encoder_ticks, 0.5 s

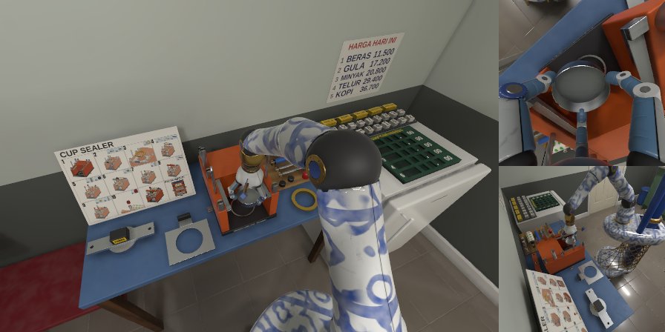R joints -29 37 12 92 -6 48 -23, 465 327 901, 3 7 -100, 42 91 7, 82, tips 0 -50 147, 42 24 146, -42 24 147. Torso joints 515. Base. Camera 16 176 1540, 66 21 -72, 31 -95 0
1713,2467,2181,3098,1975,2594,1790,82,0,-50,147,42,24,146,-42,24,147,515,0,0,2048

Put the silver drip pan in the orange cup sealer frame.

1683,2590,2165,3046,1956,2518,1810,67,0,-37,145,24,14,144,-24,14,144,515,0,0,2048
